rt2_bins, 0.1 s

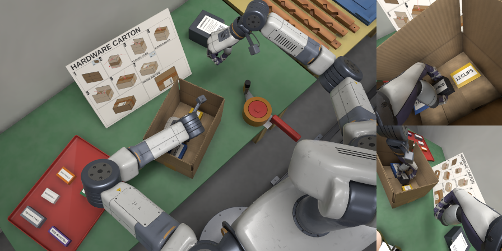R 606 -175 1038, -2 -3 -100, 42 91 -4, 0, tips 15 42 123, 22 51 126, 4 50 125, -13 51 122, -28 53 110. L 498 34 865, -15 -26 -95, -83 -50 26, 40, tips 16 -17 124, 24 -72 125, 7 -72 125, -10 -43 56, -22 -42 51. Base. Camera 103 247 2030, 33 -19 -93, -52 -86 0

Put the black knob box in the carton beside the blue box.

0 128 128 128 128 128 128 255 128 128 128 128 128 128 128 128 128 128 128 128 128 128 128 128 128 120 128 128 128 188 128 128 128 128 128 128 128 128 128 128 128 128 128 128 128 128 128 128
